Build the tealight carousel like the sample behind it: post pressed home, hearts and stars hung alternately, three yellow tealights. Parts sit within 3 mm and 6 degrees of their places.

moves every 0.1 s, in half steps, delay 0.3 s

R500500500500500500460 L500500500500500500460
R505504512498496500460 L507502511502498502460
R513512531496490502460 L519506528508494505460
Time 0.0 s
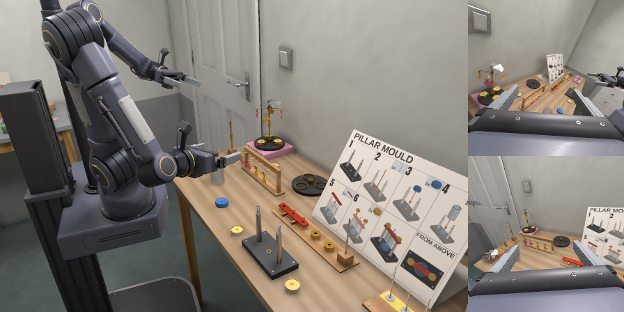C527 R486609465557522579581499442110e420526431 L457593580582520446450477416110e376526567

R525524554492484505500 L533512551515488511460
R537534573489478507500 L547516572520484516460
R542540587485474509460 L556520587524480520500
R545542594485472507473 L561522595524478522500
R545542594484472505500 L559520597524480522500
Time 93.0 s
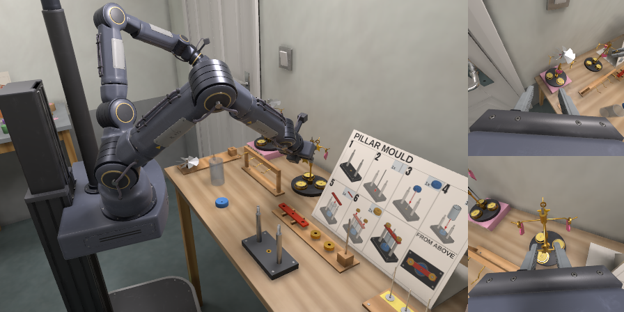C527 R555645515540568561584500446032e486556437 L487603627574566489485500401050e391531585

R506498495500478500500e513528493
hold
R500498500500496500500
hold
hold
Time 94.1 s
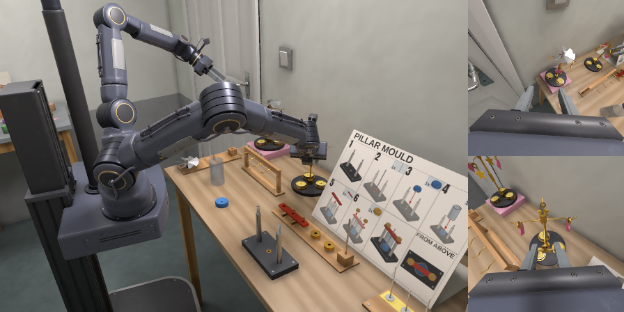C527 R558645513522568570596500471032e491567430 L487603627574566489485500401050e391531585

hold
R500498498500500500514
hold
hold
hold
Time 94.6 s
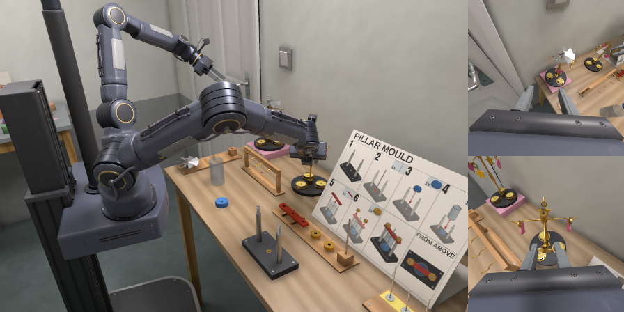C527 R558645513522568570596500470032e491567430 L487603627574566489485500401050e391531585

hold
hold
hold
R492490483
R486478461
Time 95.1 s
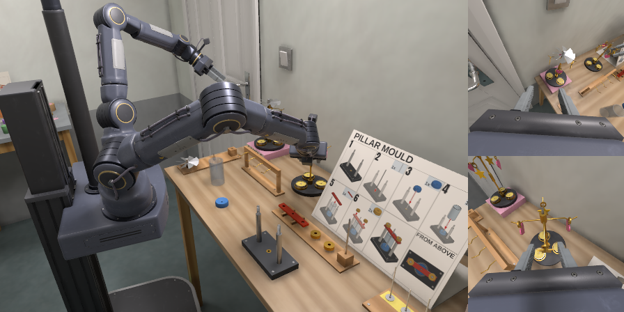C527 R558645513522568570596500470046e491567430 L487603627574566489485500401050e391531585

R483458443
R480442437502500500488
R481426441
R481412445500500500500
R484404451
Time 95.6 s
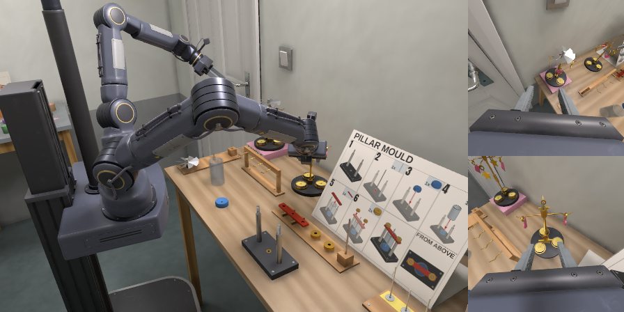C527 R555639505522568570595500470046e487563426 L487603627574566489485500401050e391531585

R484402453
R486414459
R489428465
R492458481
R495482490
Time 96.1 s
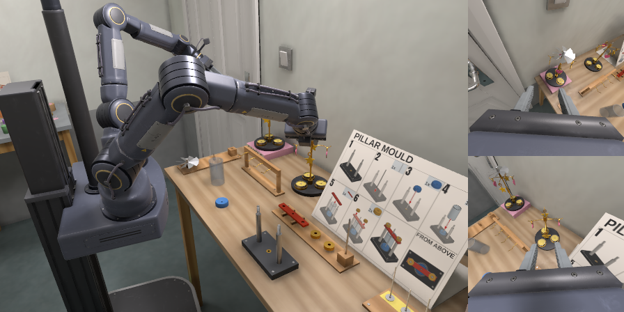C527 R551616492522568570595500470034e473550420 L487603627574566489485500401050e391531585

R498498498
hold
hold
hold
R479502514500498500500
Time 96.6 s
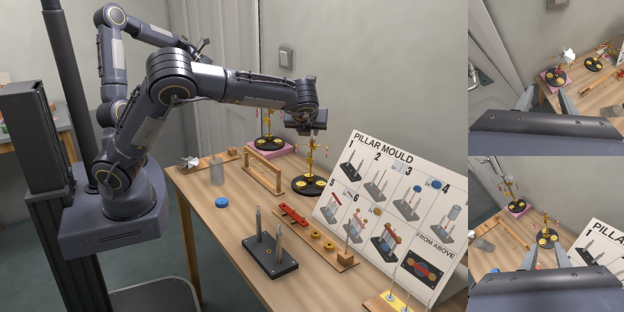C527 R550609488522568570595500470034e467546419 L487603627574566489485500401050e391531585

R458506530500496500500e488490497
R434508548500494500500e480484498
R419512557500492500500
R407516564500492500500
R408516566500492500500
R404516571500490500500
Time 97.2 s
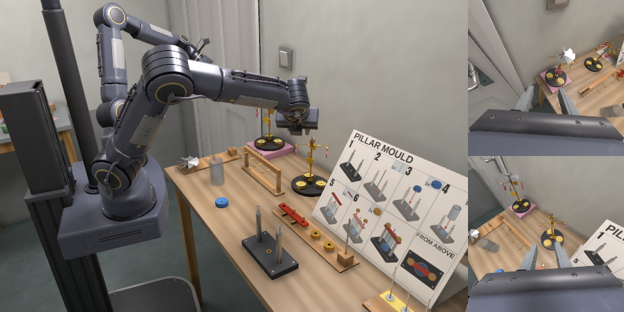C527 R543610494520568570596500473034e465544419 L487603627574566489485500401050e391531585

R406516569500490500500
R406516567500490500500
R404516567500492500500
R406514567500492500500
R404516569500490500500
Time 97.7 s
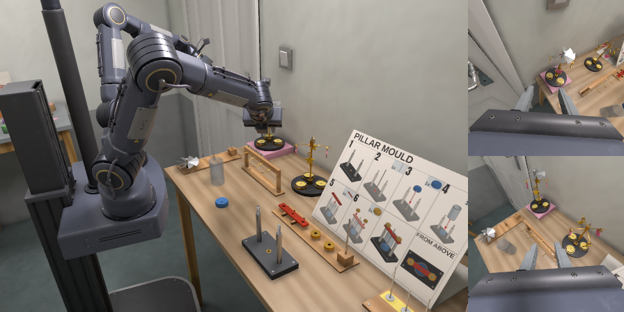C527 R519615512514568572598500480034e459539422 L487604627574566489485500401050e391531585

R406518569502490500500
R408522566502490500500
R407528564500490500500
R411536562500490500500
R413546562500490500500
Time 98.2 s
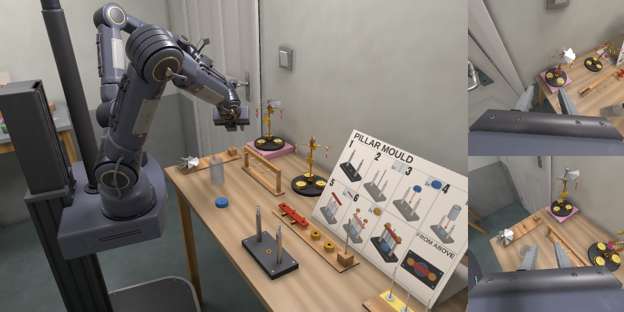C527 R495619530509568573599500488034e459536430 L486603627574566489485500401050e391531585

R419556559500492500500
R421564555500490500500
R424570551500490500500
R428574549500492500500e543544603
R428578549500492500500e536552609
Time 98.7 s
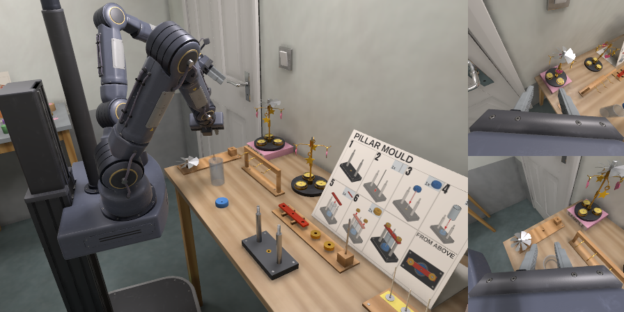C527 R472630548503568573600500497034e467537447 L487604627574566489485500401050e391531585

R432574548502490500500e529558606
R437568542502492500500e521560597
R451554532500494500500
R466536521500496500500
R483518510
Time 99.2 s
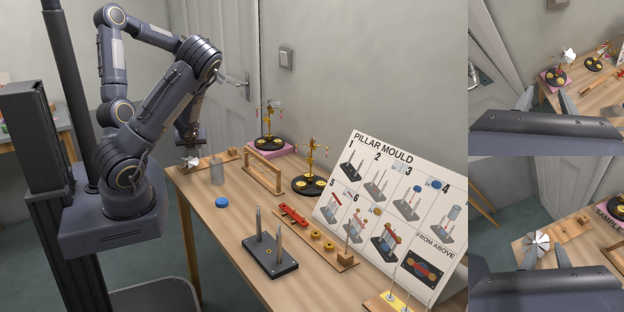C527 R453650561496568573600500505034e477549474 L486604627574566489485500401050e391531585

hold
hold
hold
R498498498
R498500500
